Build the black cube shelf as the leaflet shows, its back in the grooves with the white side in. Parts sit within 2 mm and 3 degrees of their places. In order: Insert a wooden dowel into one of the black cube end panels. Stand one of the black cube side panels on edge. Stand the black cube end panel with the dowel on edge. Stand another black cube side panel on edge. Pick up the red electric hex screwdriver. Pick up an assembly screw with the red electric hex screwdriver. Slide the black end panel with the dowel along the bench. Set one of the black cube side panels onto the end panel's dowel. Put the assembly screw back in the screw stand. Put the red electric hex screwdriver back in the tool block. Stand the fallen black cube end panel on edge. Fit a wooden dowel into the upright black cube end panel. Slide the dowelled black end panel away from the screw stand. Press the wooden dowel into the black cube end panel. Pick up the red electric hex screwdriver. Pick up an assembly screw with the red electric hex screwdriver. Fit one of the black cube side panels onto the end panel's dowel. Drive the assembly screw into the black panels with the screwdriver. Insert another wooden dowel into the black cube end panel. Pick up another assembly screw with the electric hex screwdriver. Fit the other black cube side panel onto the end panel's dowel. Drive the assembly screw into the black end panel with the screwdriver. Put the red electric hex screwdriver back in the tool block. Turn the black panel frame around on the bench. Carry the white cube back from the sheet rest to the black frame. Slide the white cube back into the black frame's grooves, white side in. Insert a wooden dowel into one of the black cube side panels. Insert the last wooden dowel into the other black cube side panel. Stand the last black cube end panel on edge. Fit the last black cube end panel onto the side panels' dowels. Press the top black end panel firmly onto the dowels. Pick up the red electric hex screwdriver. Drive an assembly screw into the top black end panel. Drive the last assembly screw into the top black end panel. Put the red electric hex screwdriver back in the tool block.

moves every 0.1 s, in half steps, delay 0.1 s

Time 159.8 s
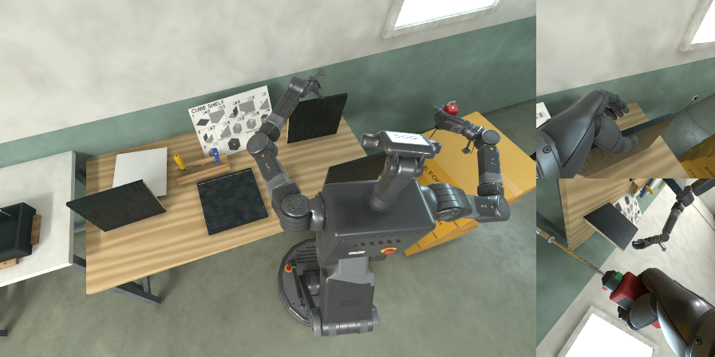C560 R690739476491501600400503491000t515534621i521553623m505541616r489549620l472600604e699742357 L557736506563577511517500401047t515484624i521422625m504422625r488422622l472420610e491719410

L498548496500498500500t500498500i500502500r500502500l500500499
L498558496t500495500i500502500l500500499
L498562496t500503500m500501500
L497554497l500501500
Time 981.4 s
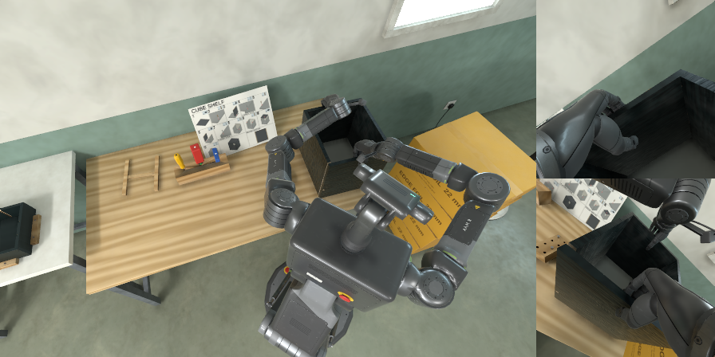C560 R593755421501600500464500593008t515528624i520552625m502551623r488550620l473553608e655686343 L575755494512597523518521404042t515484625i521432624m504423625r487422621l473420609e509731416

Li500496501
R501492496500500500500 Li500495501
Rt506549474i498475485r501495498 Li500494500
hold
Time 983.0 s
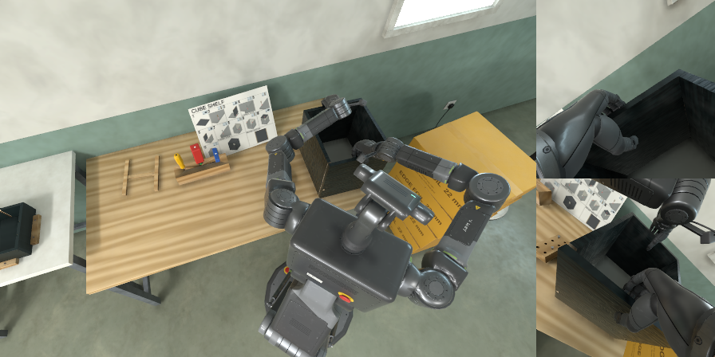C560 R593755421501600500464501593033t515519624i521570625m502566624r488565621l472569609e655686343 L576755494512597523517521404047t515484624i521423625m504423625r487422621l473420609e509731416

Rt500501500
Rr500505500
hold
hold
hold
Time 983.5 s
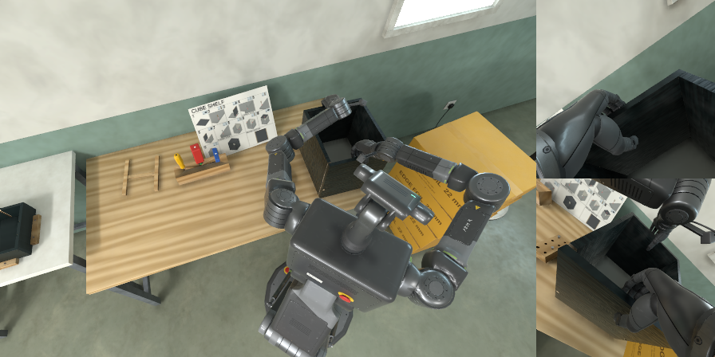C560 R593755421501600500464501593039t515519624i521573626m504574625r488575622l473577609e654686343 L576755494512597523517521404047t515484624i521423625m504423625r487422621l473420609e509731416

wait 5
R501474498 L506498499
R503448497 L510498500
R508418491507498498500 L517496501501500498500
R514410483515494494500e519454467 L520494501
R524430473526490493500e532460454 L523494500504500498500
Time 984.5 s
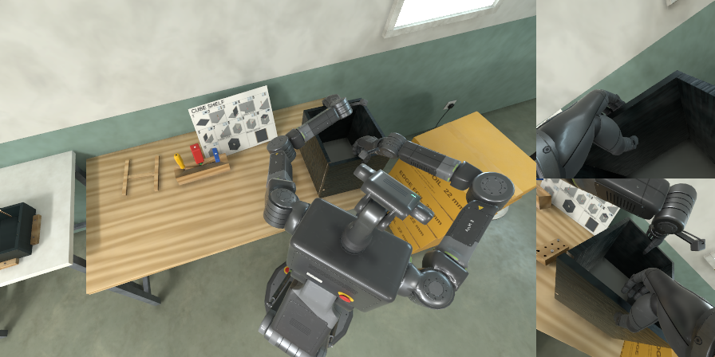C560 R593747421501600501464500593039t515519624i521573626m504574625r488575622l473577609e655682341 L577756494512596523518521404047t515484624i521423625m504423625r487422621l473420609e510731416

R532462467533486491500 L523496500
R537494460534484489500 L522498502
R537504463537482489500 L522498505501500498500
R537510463536482490500 L523498503
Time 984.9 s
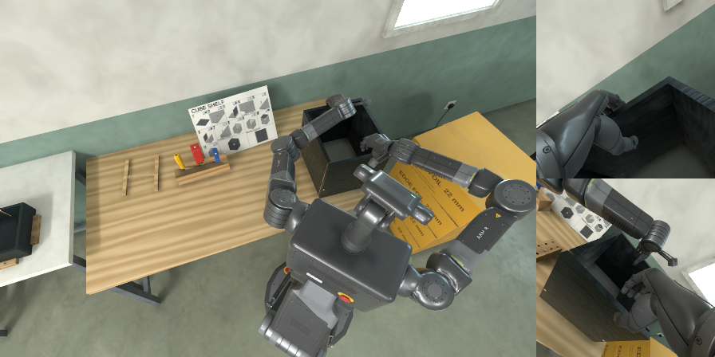C560 R599737416506598521456484588039t515519624i521574626m504574625r488575622l473577609e663677331 L581755495513596525518522404047t515484624i521423625m504423625r487422621l473420609e514730416

R536510462536484490500 L522498502503500497500
R535510464537484489500 L522496502504500498500
R535514466537484489500 L522496502
R534518474537482489500 L520494504503500500500
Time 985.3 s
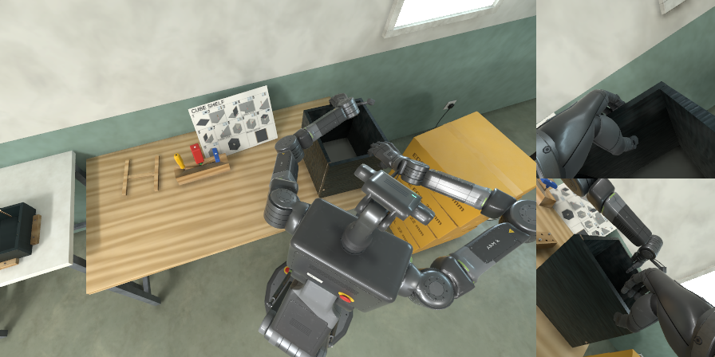C560 R606739410509589545445467577039t515519624i521574626m504574625r488575622l473577609e674687320 L586756496514596526518523404047t515484624i521423625m504423625r487422621l473420609e518730415

R535522482537484489500 L520496504501500498500
R530528491537484489500 L520498504503500497500
R530534498537484489500 L520498504
R527540504538482487500 L520498504
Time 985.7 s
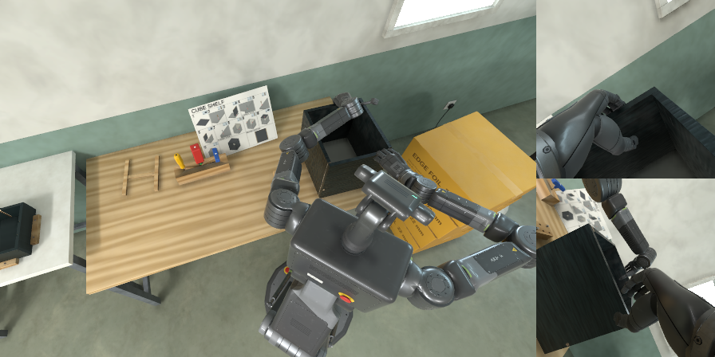C560 R613743408508575566434454560039t515519624i521574626m504574625r488575622l473577609e680704308 L590755497515595527518524405047t515484624i521423625m504423625r487422621l473420609e523729415

R527544509538484487500 L520496504503500500500
R524546512538484487500 L520498504504500498500
R523546513537484489500 L522498502
R524548514537484489500 L520498504
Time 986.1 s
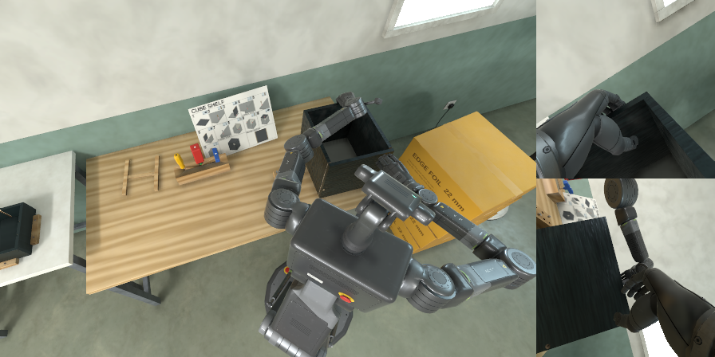C560 R617750409506558581426448542039t515519624i521574626m504574625r488575622l473577609e679726298 L594755498516595528518525405047t515484624i521423625m504423625r487422621l473420609e527727414

R524552514537484489500 L520498504501500498500
R527552514537484489500 L517498504503500497500
R527550514537484489500 L520496504
R524544514534486489500 L517496504
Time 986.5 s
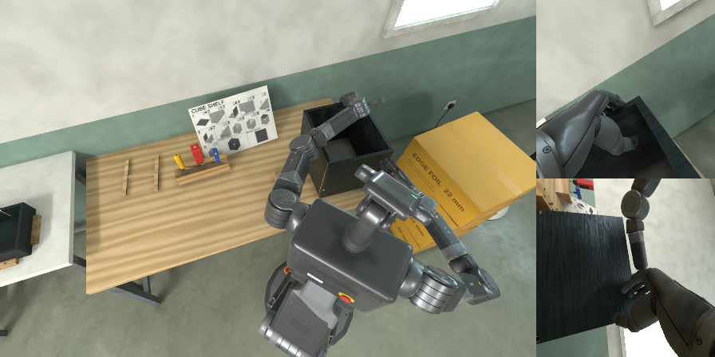C560 R623759413498533594418446517039t515519624i521574626m504574625r488575622l473577609e666753290 L599755500517594530519526405047t515484624i521423625m504423625r487422621l473420609e532726413

R520538514530486491500 L516498503501500498500
R515530510526490493500 L512500502
R511520506519492495500 L509498502
R503510503 L506496499
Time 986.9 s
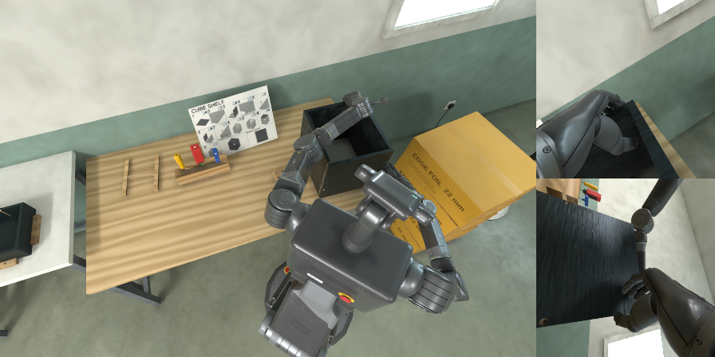C560 R627767416491513599414450499039t515519624i521574626m504574625r488575622l473577609e653765293 L602755501518594530519527406047t515484624i521423625m504423625r487422621l473420609e536725413

hold
hold
R498498499500500500500
hold
hold
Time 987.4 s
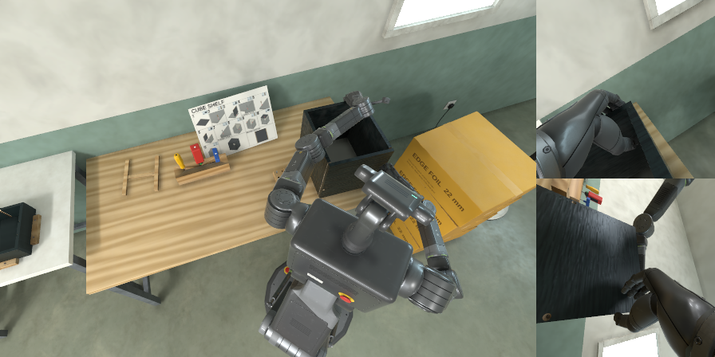C560 R628768417489509599413451495039t515519624i521574626m504574625r488575622l473577609e651766295 L603755501518594530519527406047t515484624i521423625m504423625r487422621l473420609e537724412

hold
hold
R497496500 L496498499
L494498501
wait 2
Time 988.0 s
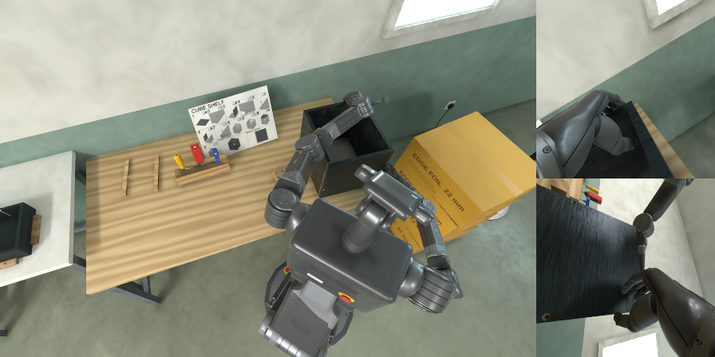C560 R628768417489509599413451495039t515519624i521574626m504574625r488575622l473577609e651766295 L603755501518594530519527406047t515484624i521423625m504423625r487422621l473420609e537724412

hold
Ri500501500
Rt515505501i500510500m500505502r500501500
Rt541527493i502534496m500518503r499513502l499504500
Rt551548477i504556481m500552496r497537498l495515497
Rt534562461i505552475m501567480r496553487l491529491
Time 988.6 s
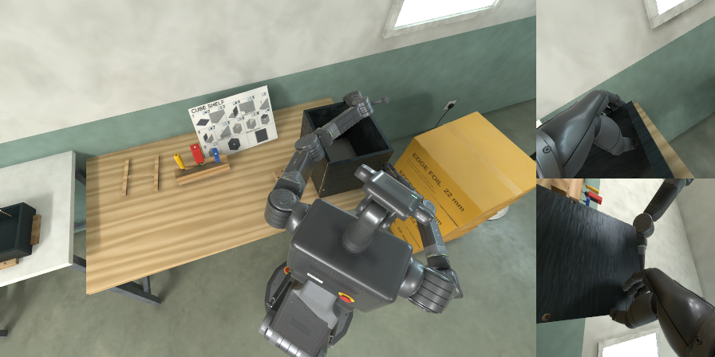C560 R627768417489509599413451495042t525522625i521581626m504577626r487576622l472577609e651766295 L603755501518594530519527406047t515484624i521423625m504423625r487422621l473420609e537724412

Rt495562456i503529481m501553475r496551476l490536481
Rt487538471r498531479l493528481
R498498499t491513489i501505495m500504496r500509493l498510492
Rt500499501i500483512m500489509r500497502l500502497
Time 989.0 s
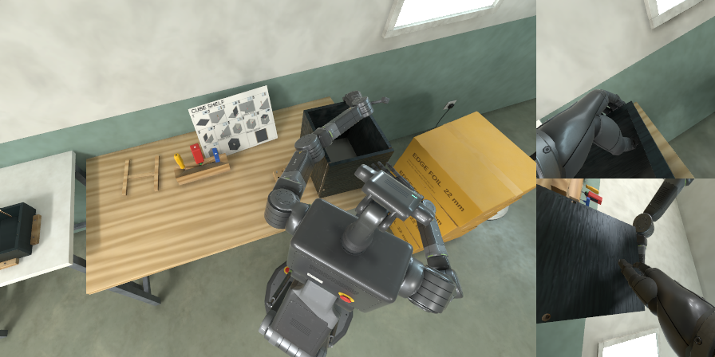C560 R627768417489509599413451495029t561600577i526638602m504650606r483640602l461617592e651766295 L602755501518594530519527406047t515484624i521423625m504423625r487422621l473420609e537724412

Rt501488512i497436516m500449522r501472517l501493506
Rt493478520i494407485m500405499r505421510l506455514
Rt480471521i495428452m501409456r507404469l514423492
Rt477479512i497471450m502448442r505434443l514432460
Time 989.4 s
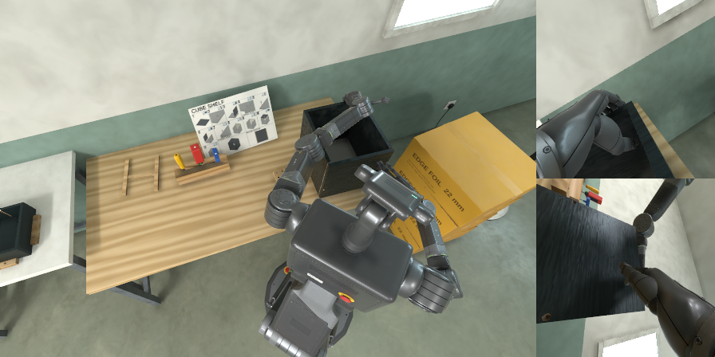C560 R627768417489509599413451495000t558590588i523571615m503591626r485603620l463603600e651766295 L602755501518594530519527406047t515484624i521423625m504423625r487422621l473420609e537724412

Rt485486506m501487463r502479450l514469455
Rt494496500l504496475
Rt498496502i500500497m500500494r500501493
Rt499497501m500501495
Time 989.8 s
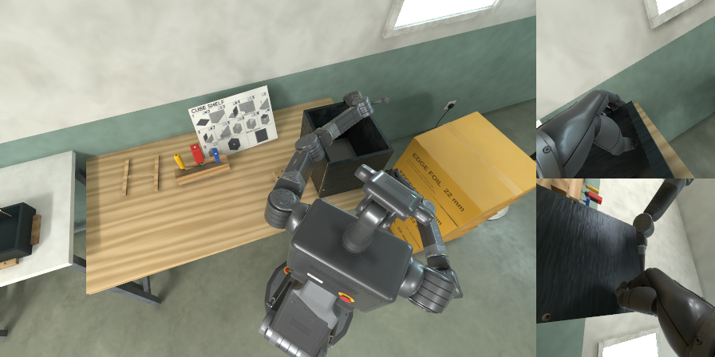C560 R627768417489509599413451495000t536568601i520542565m506539569r490537563l478536561e651766295 L603755501518594530519527406047t515484624i521423625m504423625r487422621l473420609e537724412

Rl500500498
hold
Rt499500500l500500498
hold
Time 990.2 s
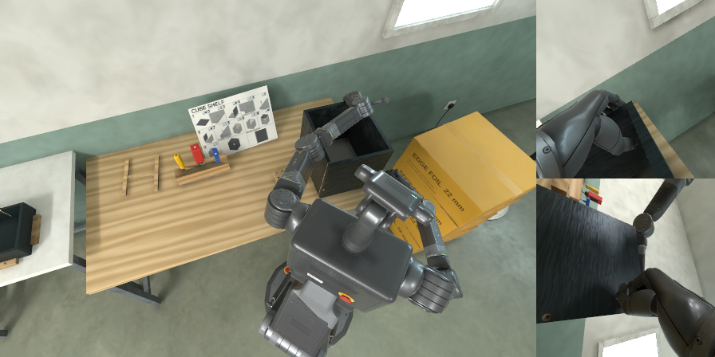C560 R627768417489509599413451495000t535565602i520542563m506540564r490538559l478536557e651766295 L603755501518594530519527406047t515484624i521423625m504423625r487422621l473420609e537724412

R497498500l500501499
R493488515l500501499 L498496496
R490478535501498498500 L499496494
R488472544 L501498493
R489476540500498500500
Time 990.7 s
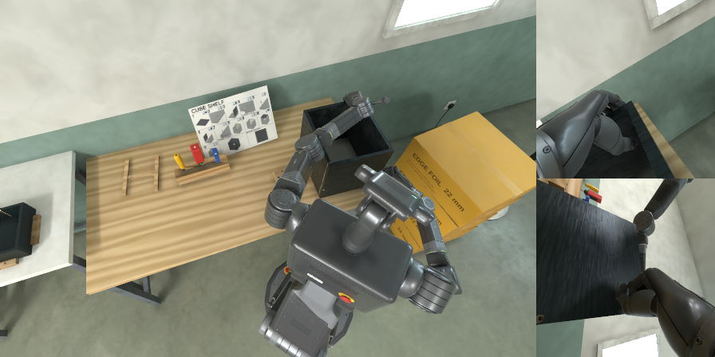C560 R626766421489509599413451494000t535565602i520542563m506540564r490538559l478537555e651766298 L603755501518594530519527406047t515484624i521423625m504423625r487422621l473420609e537724412

R490484528500498500500 L499498494
R493492518 L499496492
R494496513 L499496492
R496498512 L499496492
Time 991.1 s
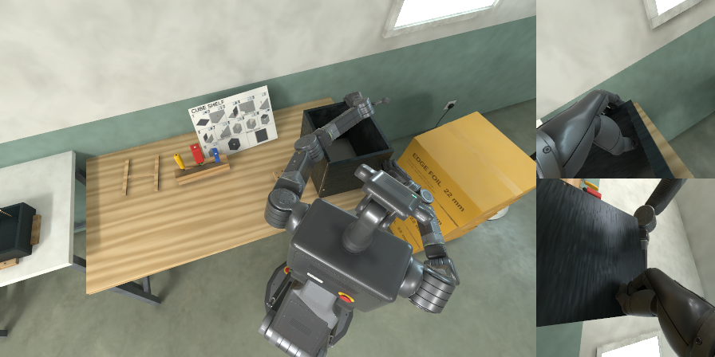C560 R625764427487509599413451493000t535565602i520542563m506540564r490538559l478537555e651764305 L603755500518594530519527406047t515484624i521423625m504423625r487422621l473420609e536725412

R497496510 L501498493
R495496509 L502498491
R494496511 L502498491i499501500
R493496512t499498503 L502498488
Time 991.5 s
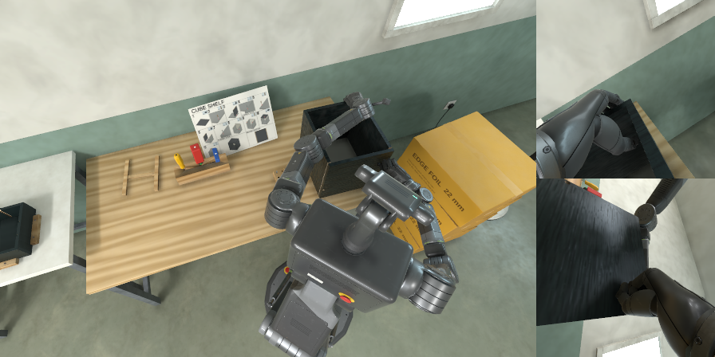C560 R625764428487509599413451493000t535567599i520542563m506540564r490538559l478537555e650763307 L603755499518594530519527406049t515484624i521420625m504422625r487422621l473419609e536725412

R492494514 L503498487i499504500l500501501
R490494515 L504498485501500498500l500502501
R489494517t499497506 L505498484i500507500l500504501
R488492518 L507498482i500508500m500503500
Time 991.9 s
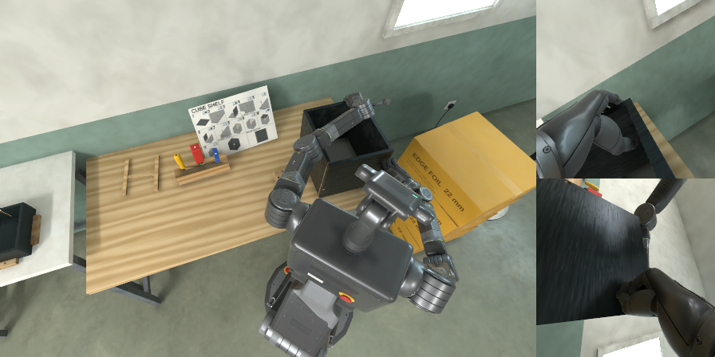C560 R625764429486509599413451493000t534567597i520542563m506540564r490538559l478537555e650763308 L603755499518594530519527406051t515484624i521418625m504420626r487421621l472416609e535726412

R488492518 L508498478i500509500m500504500r500501500l500507501
R486492520t499496508 L509498476i500511500m500505499
Li500512500m500506499r500502500l501509501
Rt499495509 Li500514500
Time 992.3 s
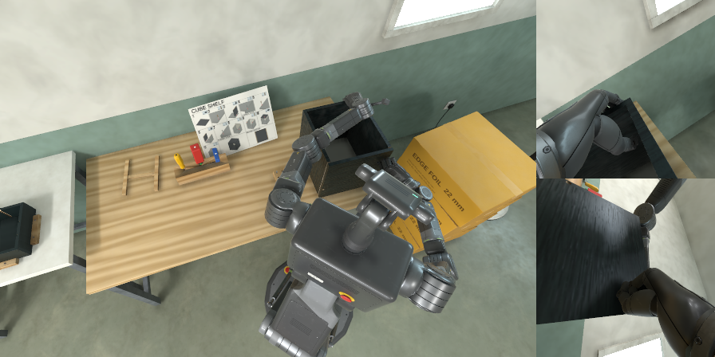C560 R625765430486509599413451492000t534568596i520542563m506540564r490538559l478537555e650763309 L602755498518594530518527405052t515484624i521416626m504419626r487420622l472416609e534726413

Rt499494510 Li500515499m500507498r501503500l501510501
Rt499494511 Li500516498m500508498
Rt499493511 Li500517498r501504500l500510501
Rt499492512 Li500517498m501508498l500510501
Rt499491513 Li500518498m501509498r500503500
Rt499491514 Li500518498l500510501
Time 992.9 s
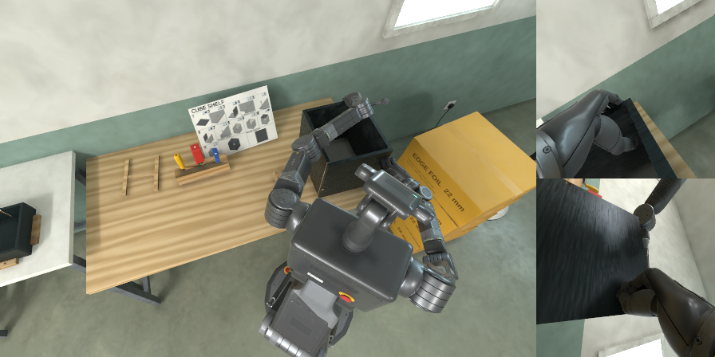C560 R624765430485509598413451491000t534568597i520542563m506540564r490538559l478537555e650763309 L602755499518594530518526405051t515484624i521418625m504420626r488421622l472418609e534726413

Rt499490514 Li500519498
R491492521t499489515 Li500520497m500509498r500503499
Rt499488515 Li500520497l500509501
Rt499487515 Li500521497m500509498
Rt499486515
R491492521t498486516 Li500521497
Rt498485516 Li500522496m500509497l500509501
hold
R494492513t498484516 L516500480i499523496m500510497
R496492505t498483516 L516500487l500508501
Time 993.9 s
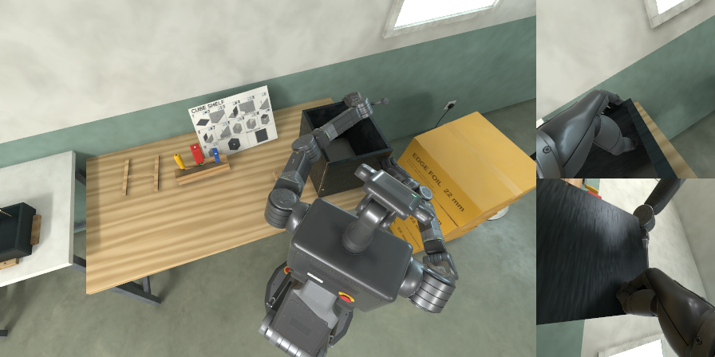C560 R624764429484509598413451491000t534568598i520542563m506540564r490538559l478537555e650763309 L601755499518594530519527405049t515484624i521420625m504422625r488422621l472420609e534726413

R499492494 L512500494i499523496r500501500
R506492489t498484515 L510500500i500521495m501508498
R519490492 L507500501m501506498r500498500l500503501
R534484499t499488510 L508500499i500516496m501503499
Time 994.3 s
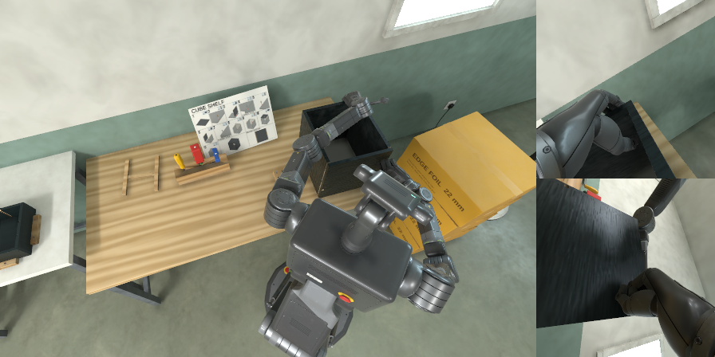C560 R624764427485509599413451491000t534563605i520542563m506540564r490538559l478537555e651763306 L601755500518594530519527406043t515484625i521426625m504427624r488424621l472427610e535725413

R539478509t500492506 Li500513497m501500500l500495499
R537476515 Li500511498m500498501l500493499
R523482516t500497502 L507500488i500509498m499494502
R510490516t500498501 L508500486500502500500i500508499m499494502l500497499
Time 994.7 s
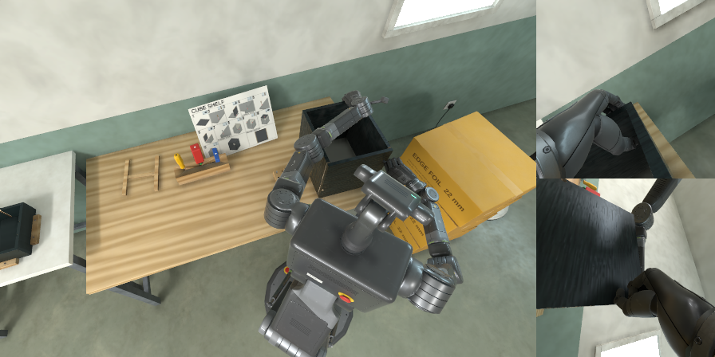C560 R630761428487509599413451492000t534557610i520542563m506540564r490538559l478537555e653761306 L602755501518593531520527406040t515484625i521430624m505429624r488422621l472423610e536724412

R499496517t500499500 L510500485i500508499
R495494516t499500500 L509500482i500508498m500498500
R493494518 L511500480i500509498l500499500
R491492518 L511500480i500511498
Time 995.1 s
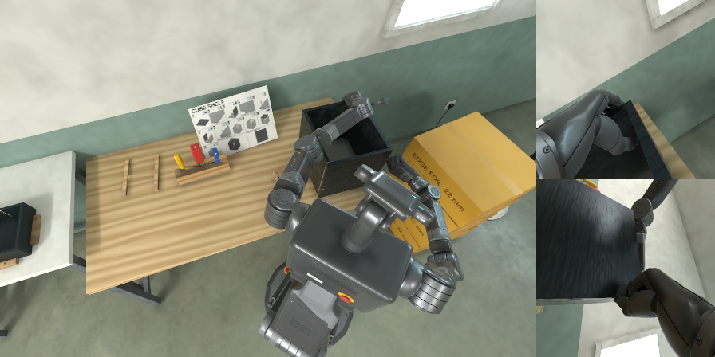C560 R632761430487509599413451493000t535560606i520542563m506540564r490538559l478537555e653760309 L602755500518593531520528406046t515484624i521423626m504423626r488422621l473420609e536725412

R489492520t499500502 L512498479i500512498
R486490520t499500503 L513498474
R485490521t499500503 L514498473i500515498l500503501
R485488521t500499505 L514498473l500505501
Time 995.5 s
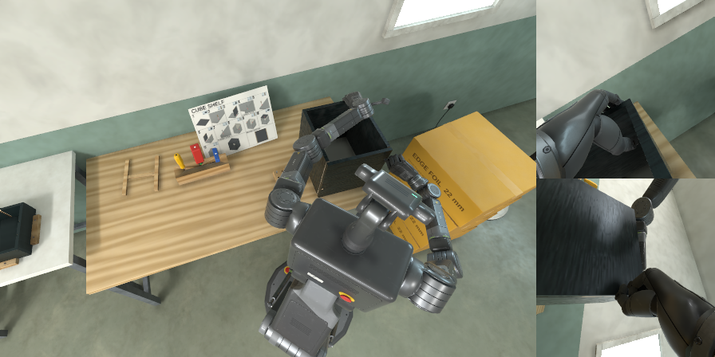C560 R632761431486509599413451493000t534564601i520542563m506540564r490538559l478537555e653760310 L602755499517594531520527406050t515484624i521419625m504420626r488421621l472416608e535726413

R484488523t500497507 L515498471i500517498m500504499l501507501
R483488525 L518498468i500519498r500502500l501508501
R481488526t499495509 Lm500506499l501509501
R480486528 L521498468i500521497r500503500l501510502
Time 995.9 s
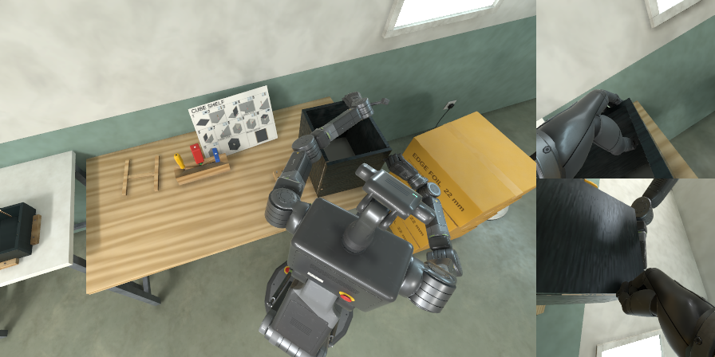C560 R632761432486510598413452492000t535568597i520542563m506540564r490538559l478537555e653759312 L601755499517594530519527406052t515484624i521417625m504419626r488420621l472415608e534726413

R481486526 Li500522497m500507499r500504500l501511502
Rt499494511 L524498468i500523497m500508499
Rt498493511 Li500524497r500504500l501513501
Rt498493512 Li500525496m501509498r500504500l501513501
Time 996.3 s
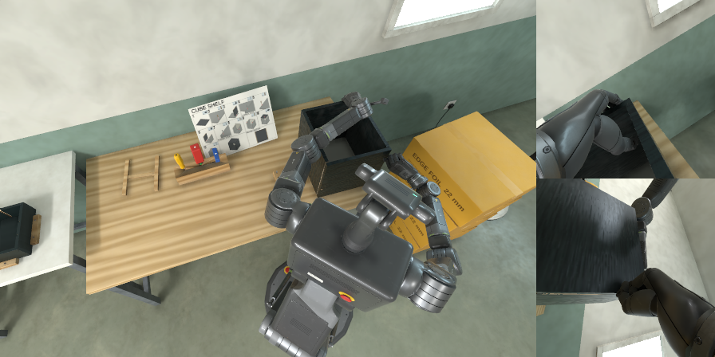C560 R631761433485510598413452491000t535568597i520542563m506540564r490538559l478537555e652759312 L601755499517594529519526405052t515484624i521417625m504419626r487420622l472415609e533726413

Rt498492512 Li501526496r500504500l501513501
Lm501509498r500504500l501512501
Rt498492513 Li500527495m500510498l502512501
Rt498491513 Li500527495r500504499l501512501
Li500527495l501512501
Rt497490514 Li500528494
Lm501510497r501503499
Rt497490515 Li500528494
Rt497489515
L530500465i500529493
R486486527t497488516
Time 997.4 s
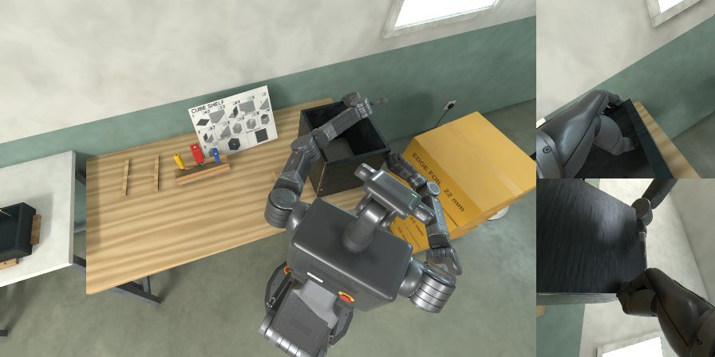C560 R631761433484510598413452491000t534568597i520542563m506540564r490538559l478537555e652759312 L600755499517594530519527406049t515484624i521420626m504422625r488422621l472420609e533726413

R485486529 L532500464r500502500
R485486531t496487516 Li500529493
Rt496486517 L533500462i500530493l501510501
R485486531 Li500530492m500510497
Rt496485517
